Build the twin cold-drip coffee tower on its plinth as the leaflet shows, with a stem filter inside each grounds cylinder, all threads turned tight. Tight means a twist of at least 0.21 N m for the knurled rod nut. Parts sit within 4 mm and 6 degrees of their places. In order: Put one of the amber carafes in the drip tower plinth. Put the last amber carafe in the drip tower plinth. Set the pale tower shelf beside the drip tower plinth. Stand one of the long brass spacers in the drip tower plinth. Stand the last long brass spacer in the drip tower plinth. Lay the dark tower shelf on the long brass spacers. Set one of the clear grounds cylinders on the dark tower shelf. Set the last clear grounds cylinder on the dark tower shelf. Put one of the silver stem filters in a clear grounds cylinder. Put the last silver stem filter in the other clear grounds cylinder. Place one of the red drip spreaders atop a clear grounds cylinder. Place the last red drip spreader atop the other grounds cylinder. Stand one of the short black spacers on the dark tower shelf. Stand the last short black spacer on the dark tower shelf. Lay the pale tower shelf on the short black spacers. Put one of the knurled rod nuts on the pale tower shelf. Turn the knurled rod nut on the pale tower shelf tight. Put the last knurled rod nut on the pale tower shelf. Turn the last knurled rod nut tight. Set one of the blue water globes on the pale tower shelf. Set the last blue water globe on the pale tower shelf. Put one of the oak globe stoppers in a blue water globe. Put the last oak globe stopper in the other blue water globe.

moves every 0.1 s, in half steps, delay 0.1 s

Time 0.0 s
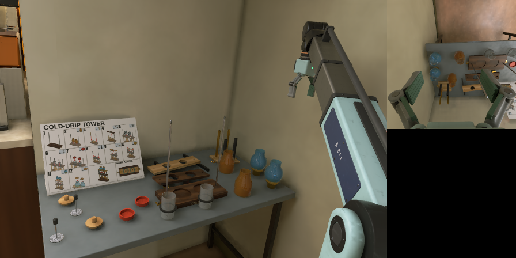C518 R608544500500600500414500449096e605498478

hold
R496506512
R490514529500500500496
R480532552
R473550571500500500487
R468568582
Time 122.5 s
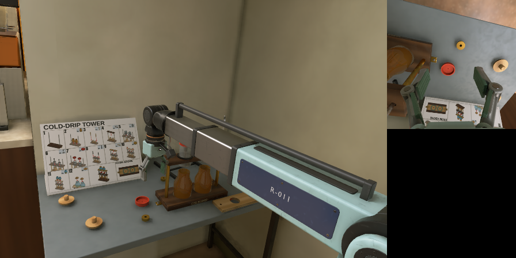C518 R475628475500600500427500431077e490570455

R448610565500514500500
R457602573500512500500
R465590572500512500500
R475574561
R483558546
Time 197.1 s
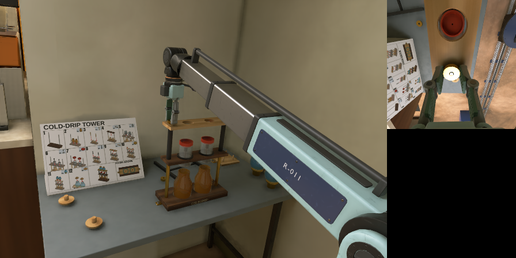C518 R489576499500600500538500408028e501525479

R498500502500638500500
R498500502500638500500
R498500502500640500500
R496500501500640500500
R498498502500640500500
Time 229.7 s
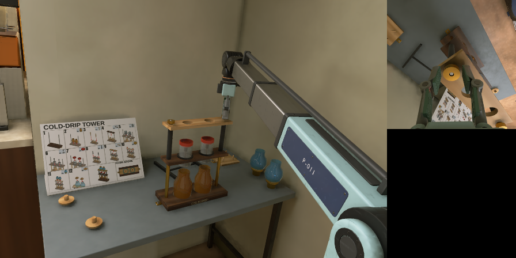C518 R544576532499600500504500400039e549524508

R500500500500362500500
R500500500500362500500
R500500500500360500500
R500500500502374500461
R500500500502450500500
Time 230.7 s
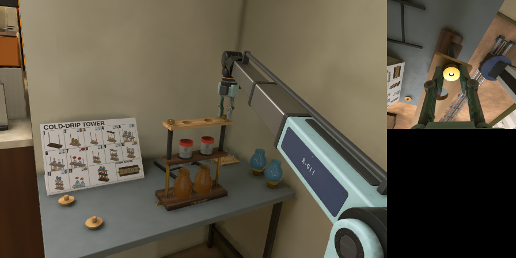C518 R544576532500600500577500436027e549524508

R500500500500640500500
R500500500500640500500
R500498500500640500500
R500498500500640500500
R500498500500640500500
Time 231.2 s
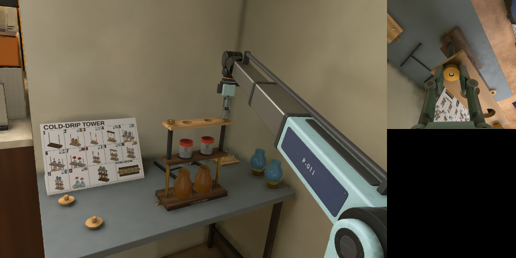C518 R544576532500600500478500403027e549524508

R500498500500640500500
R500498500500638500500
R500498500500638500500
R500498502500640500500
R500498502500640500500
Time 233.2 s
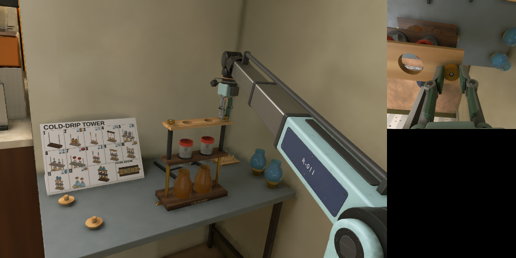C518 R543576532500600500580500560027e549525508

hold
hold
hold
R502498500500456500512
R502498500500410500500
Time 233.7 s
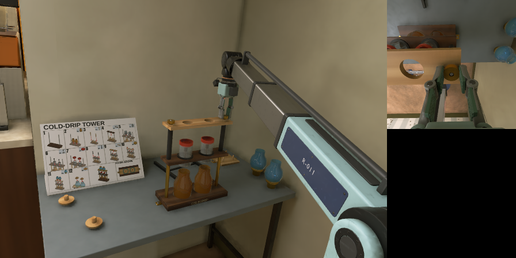C518 R543576532500600500585500553027e549525508

R502498500500376500500
R500498500500366500500
R498500500500362500500
R498500500500360500500
R500500498500360500500
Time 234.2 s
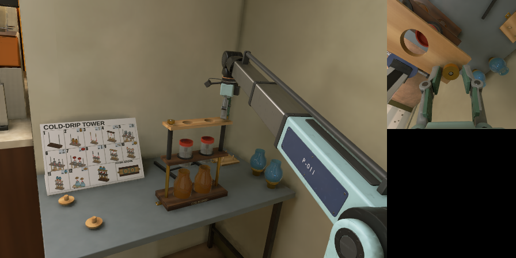C518 R544576532500600500523500597039e549524508

R500500500500362500500
R500500500500362500500
R500500500500360500500
R500500500500360500500
R500500500500360500500
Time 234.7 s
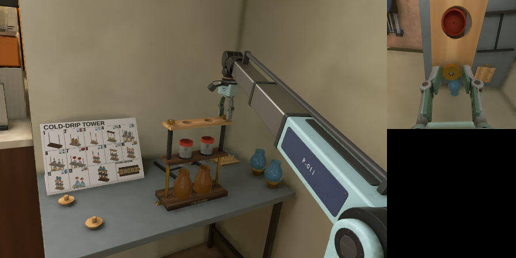C518 R543576532500600500430500572039e549524508

R500500500500362500500
R500500500500362500500
R500500500500362500500
R500500500500360500500
R500500500500360500500
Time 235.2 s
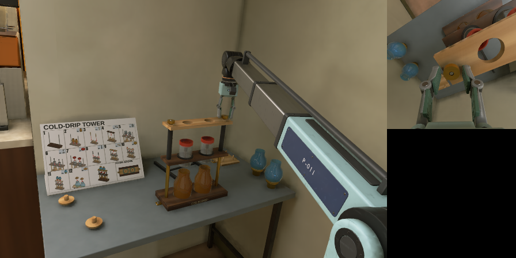C518 R544576532500600500402500480039e549524508

R500500500500360500500
R500500500500360500500
R500500500500360500500
R500500500502362500500
R500500500502362500500
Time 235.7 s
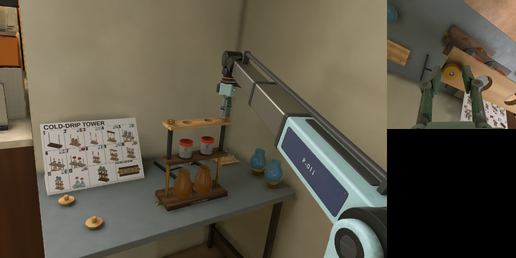C518 R544576532500600500474500403039e549524509

R500500500500362500500
R500500500500360500500
R500500500500360500500
R500500500500360500500
R500500500500362500500
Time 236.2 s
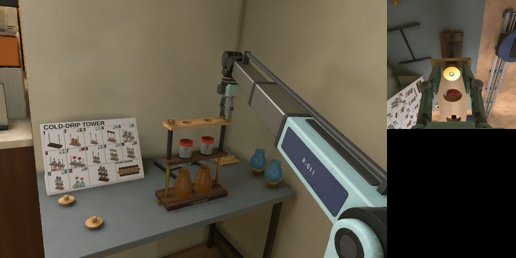C518 R544576532500600500560500420039e549524508

R500500500500376500461
R500500500500450500500
R500500500500534500500
R500500500500600500500
R500500500500628500500
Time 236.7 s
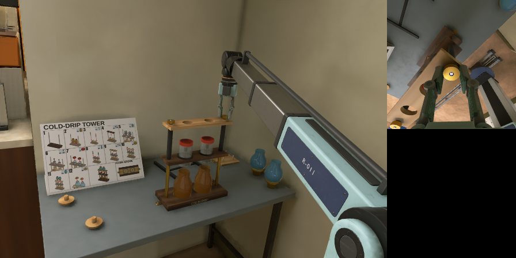C518 R544576532500600500592500460028e549524509

R500500500500638500500
R500500500500638500500
R500500500500640500500
R500500500500640500500
R500500500500640500500
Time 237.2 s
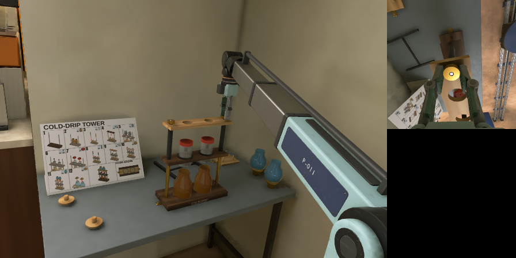C518 R544576532500600500527500404028e549524508

R500500500500640500500
R500500500500638500500
R500498500500638500500
R500498500500640500500
R500498502500640500500
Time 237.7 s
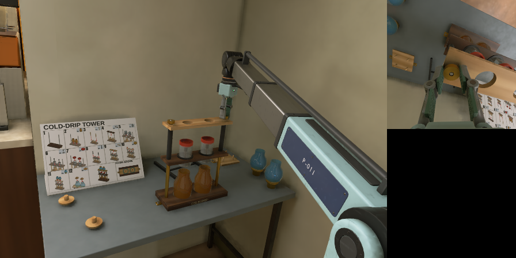C518 R544576532500600500427500432028e549524508

R500498502500640500500
R500498502500640500500
R500498502500640500500
R500498502500640500500
R500498502500638500500
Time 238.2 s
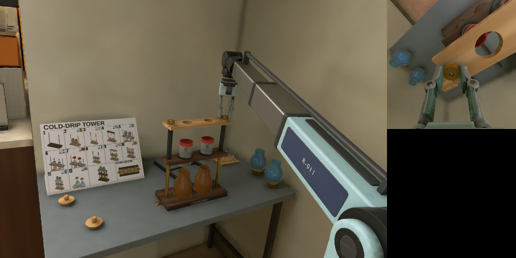C518 R543576532500600500401500516028e549525508

R500498502500638500500
R502498502500640500500
R502498500500640500500
R502498500500640500500
R502498500500640500500
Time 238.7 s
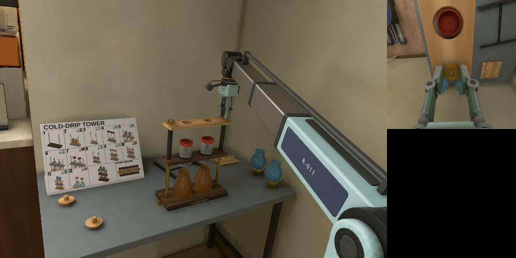C518 R543576532500600500470500595028e549525508

R502498500500640500500
R502498500500640500500
R502498500500638500500
R502498500500632500500
R502498500500594500500
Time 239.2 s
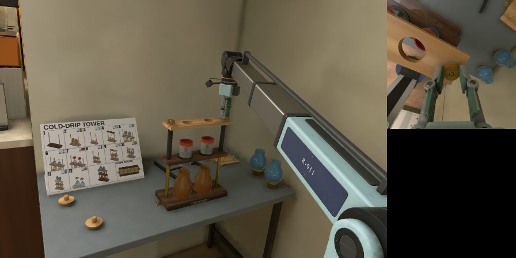C518 R543576532500600500556500583028e549525508

R500498500500552500500
hold
hold
hold
hold
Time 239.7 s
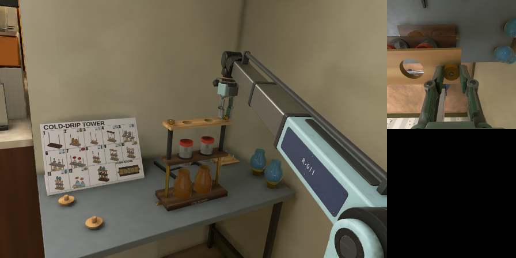C518 R543576532500600500585500553028e549525508

R502498500500456500511
R502498500500412500500
R502498500500376500500
R500498500500366500500
R498500500500362500500
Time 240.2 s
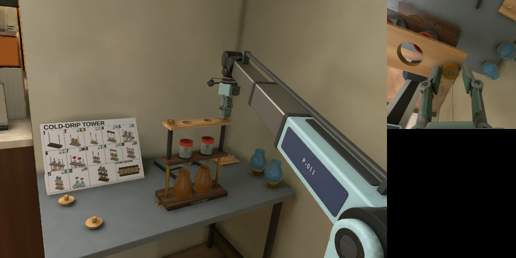C518 R544576532500600500542500591039e549524508

R498500500500362500500
R500500498500360500500
R500500500500360500500
R500500500500360500500
R500500500500360500500
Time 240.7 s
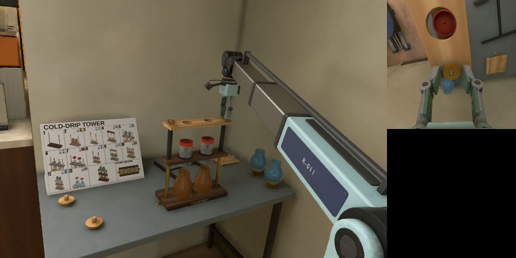C518 R544575532500600500455500589039e549524508

R500500500500362500500
R500500500500362500500
R500500500500362498500
R500500500500360498500
R500500500500360500500
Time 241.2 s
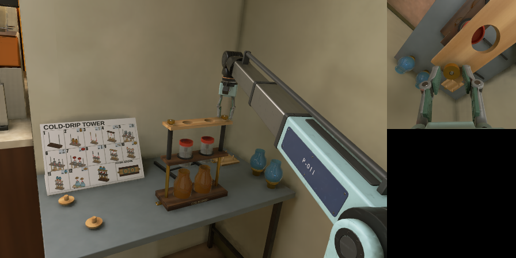C518 R544576532500600500401500510039e549524508

R500500500500360500500
R500500500500360500500
R500500500500362500500
R500500500500362500500
R500500500500362500500
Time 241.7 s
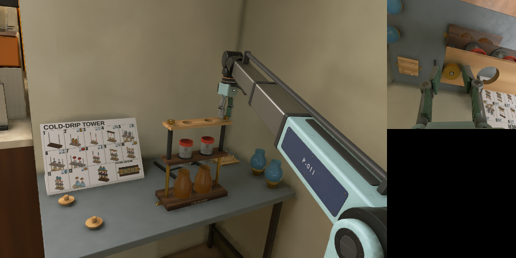C518 R544576532500600500446500416039e549524508

R500500500500360500500
R500500500500360500500
R500500500500360500500
R500500500500360500500
R500500500500360500500
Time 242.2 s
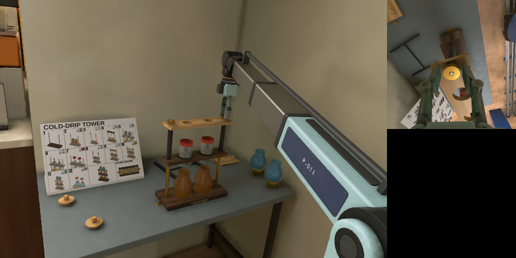C518 R544576532500600500533500406039e549524509

R500500500500362500500
R500500500500362500500
R500500500500376500461
R500500500500450500500
R500500500502536500500
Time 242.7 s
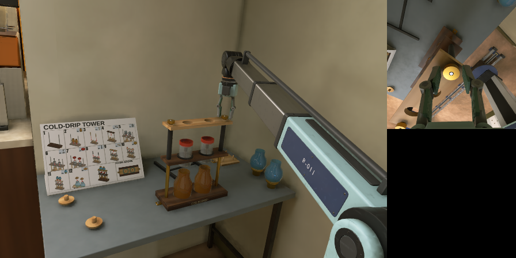C518 R544576532500600499597500474039e549524509

R500500500502600500500
R500500500500628500500
R500500500500636500500
R500500500500638500500
R500500500500638500500
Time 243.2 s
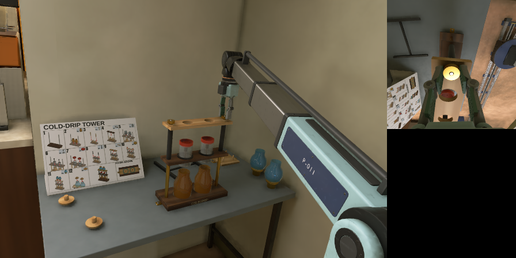C518 R544576532500600500546500411029e549524508

R500500500500640500500
R500500500500640500500
R500500500500640500500
R500500500500640500500
R500500500500640500500
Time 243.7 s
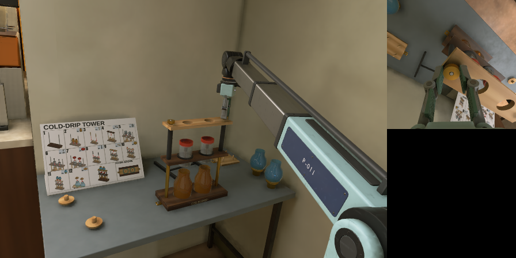C518 R544576532500600500450500414029e549524508

R500500502500638500500
R500500502500638500500
R500498502500640500500
R500498502500640500500
R500498502500640500500
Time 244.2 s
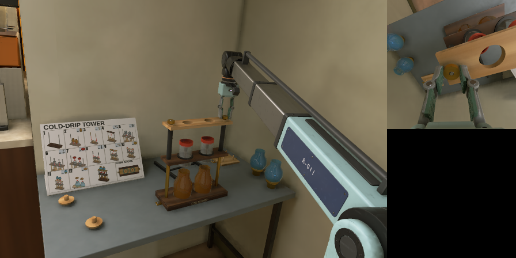C518 R543576532500600500401500486029e549525508

R500498502500640500500
R500498502500640500500
R500498502500640500500
R502498502500638500500
R502498500500638500500
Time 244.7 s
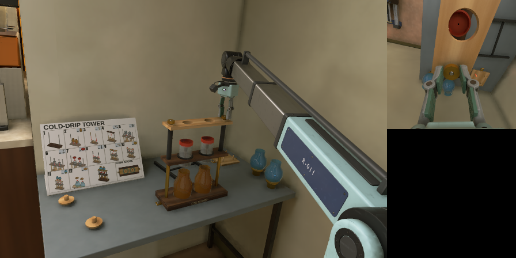C518 R543576532500600500435500576029e549525508

R502498500500640500500
R502498500500640500500
R502498500500640500500
R502498500500640500500
R502498500500640500500
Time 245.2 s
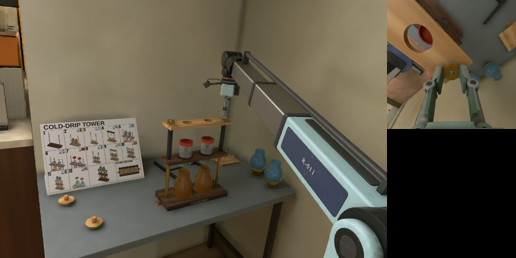C518 R543576532500600500529500596029e549525508

R502498500500626500510
R502498500500554500500
R500498500500474500500
R498500500500412500500
R498500500500386500500
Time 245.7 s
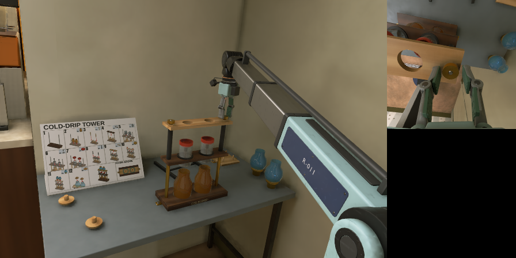C518 R544575532500600500562500579039e549524508

R500500498500378500500
R500500500500376500500
R500500500500374500500
R500500500500374500500
R500500500500376500500
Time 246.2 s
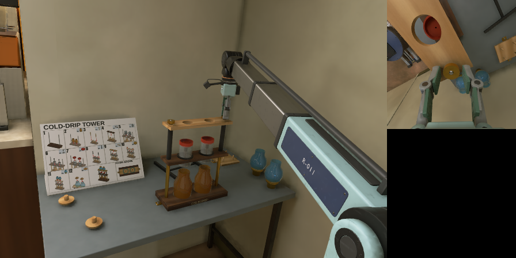C518 R544575532500600500486500599039e549524508

R500500500500376500500
R500500500500376500500
R500500500500382500500
R500500500500414500500
hold
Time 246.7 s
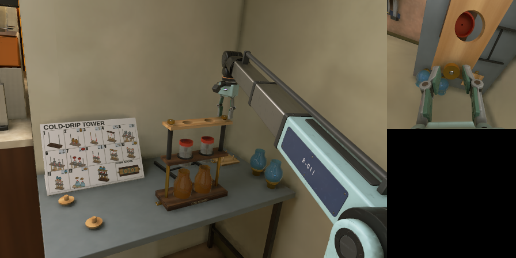C518 R544575532500600500415500553039e549524508

hold
hold
hold
hold
R500500500500522500461
R500500500500544500500
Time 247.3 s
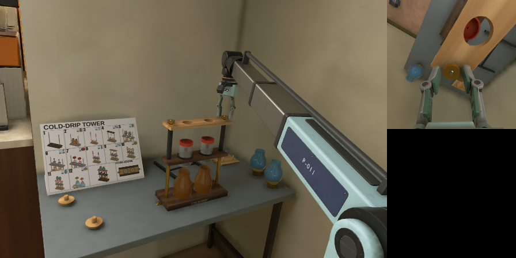C518 R544575532500600500409500542039e549524508

R500500500500560500500
R500500500500566500500
R500500500500568500500
R500500500500566500500
R500500500500554500500
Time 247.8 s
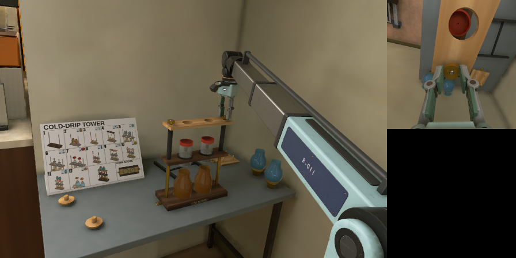C518 R544575532500600500435500576028e549524508

R500500500500540500500
R500500500500486500500
hold
hold
hold
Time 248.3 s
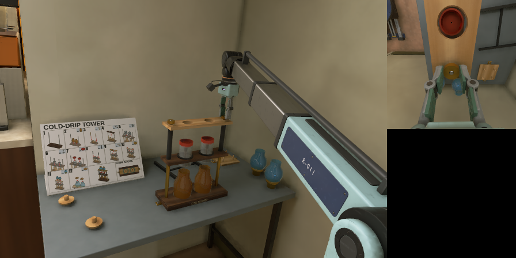C518 R544576532500600500442500582027e549524508

hold
R500500500500520500500
R500500500500540500500
R500500500500550500500
R500500500500548500500
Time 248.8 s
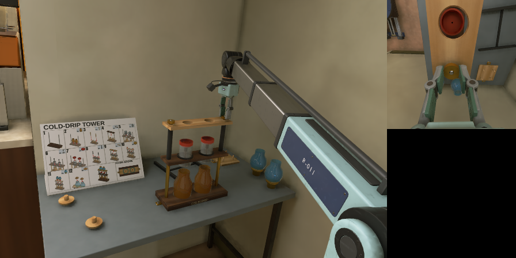C518 R544576532500600500449500586027e549524508

R500500500500534500500
hold
hold
hold
hold
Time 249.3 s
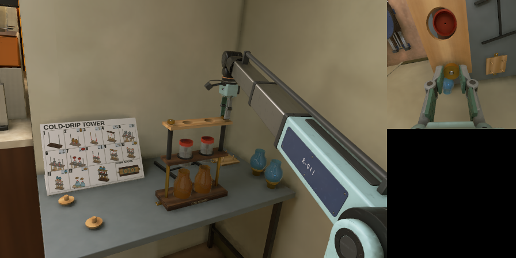C518 R544576532500600500463500593027e549524508

R500500500500506500514
hold
hold
hold
hold
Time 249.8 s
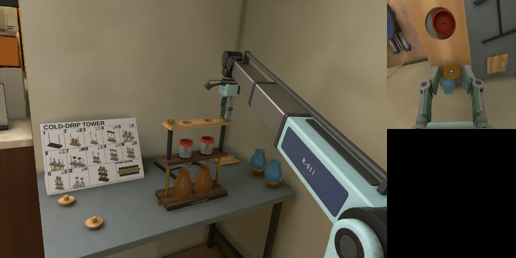C518 R544576532500600500466500594041e549524508

hold
R500478500
R504456503500498500500
R520438517500490500500
R541438534500480500512
R568458559500472500500
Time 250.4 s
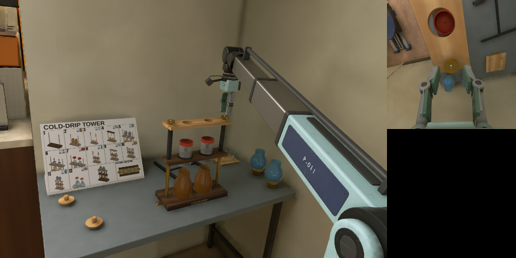C518 R545568533500600500463500593041e551517511

R586484575500464500523
R597518583500460500500
R597544583500456500509
R592564578500454500500
R586576573500454500500
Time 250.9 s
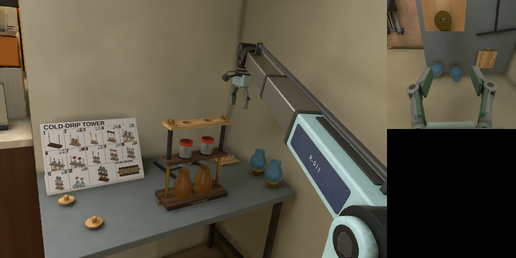C518 R561568547500600500442500582074e564517523

R581584568500452500500
R579588566500452498500
R576592562500452498500
R574596561500452500500
R572600559500452500500
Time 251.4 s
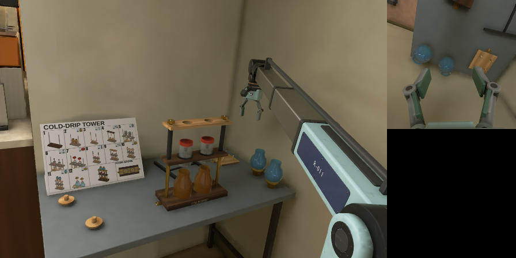C518 R580587563500600500416500554074e582536540

R572602559502454500500
R571604557502454500500
R569606555502456500500
R561602549500462500500
R556592545500468498500
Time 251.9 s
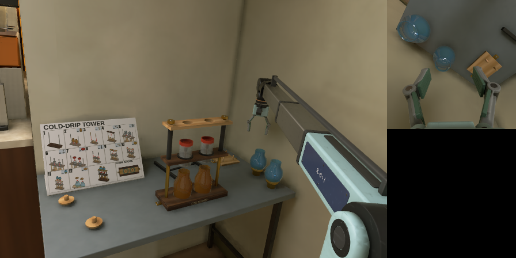C518 R593606574499600500404500526074e593551549

R543578535500474498500
R531562525500480498500
R518542515
hold
hold
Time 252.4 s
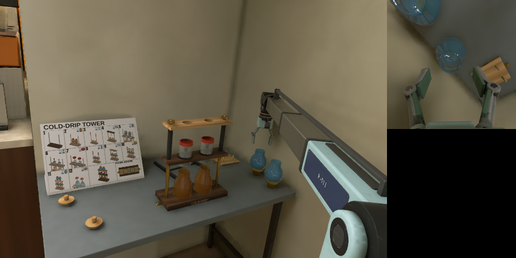C518 R602623581500600499400500508074e600566557

hold
hold
R500518498502498502500
R500536498502496502500
R500552498
R500554500500496500500
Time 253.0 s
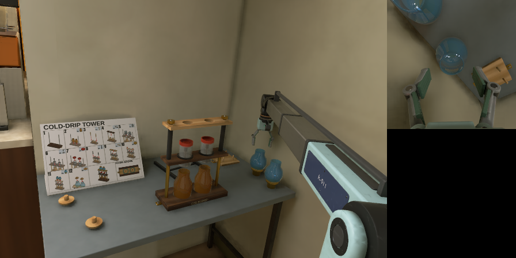C518 R602625581500600500400500507074e601568556

R500548500
R500540500
R500528500
hold
hold
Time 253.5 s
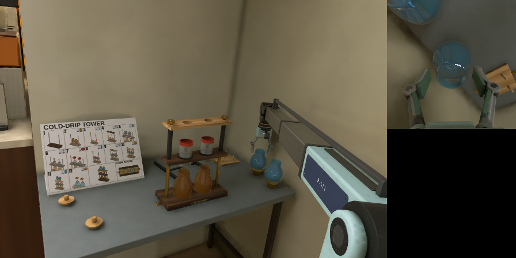C518 R602635581500600500400500505074e601577556

R500500500500500500465
hold
hold
hold
hold
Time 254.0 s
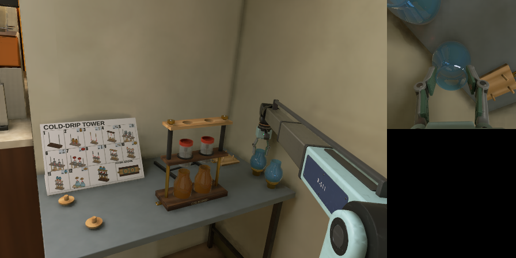C518 R602635581500600500400500505051e601577556

hold
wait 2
R500478500
R496454497
R486424488
R469406477
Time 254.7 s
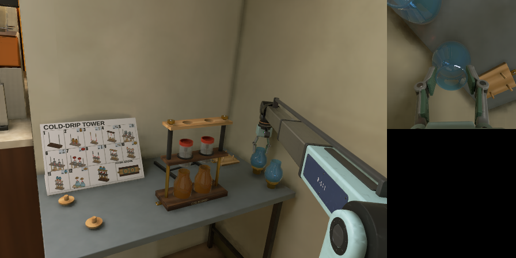C518 R602630581500600500400500505051e600572556

R452394469
R441386461500496500500
R433382460500494500500
R429382459500492500500
R427382463500490500500
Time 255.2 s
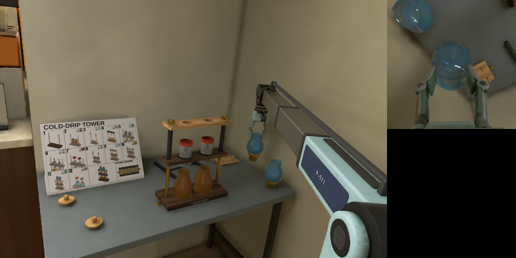C518 R591609574500600500400500503051e592556550

R426384465500490500500
R424382467500488500500
R424382469500488500500
R421382470500488500500
R421384470500488500500
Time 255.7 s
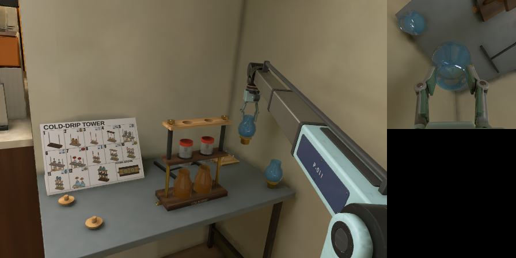C518 R574582566500600500400500494051e575530541

R419384470500488500500
R418386468500488502500
R416388465500486502500
R415392461500486500500
R412398455500486500500
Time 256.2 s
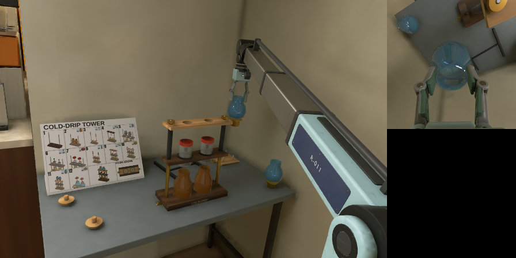C518 R557559560500600500401500485051e560509535

R409404444500488500500
R409416430500488500500
R411432416500488500500
R416454401500488500500
R423476390500490500500
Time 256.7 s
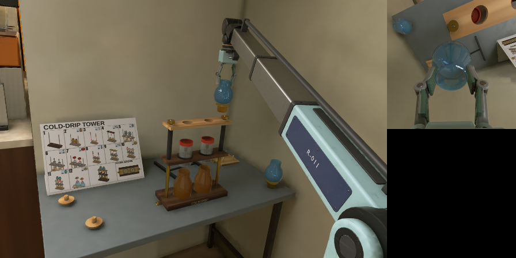C518 R540543547500600501403500477051e547496525

R436496387500490500500
R449512393498492500500
R464524414498494500500
R475530436498496502500
R487522462
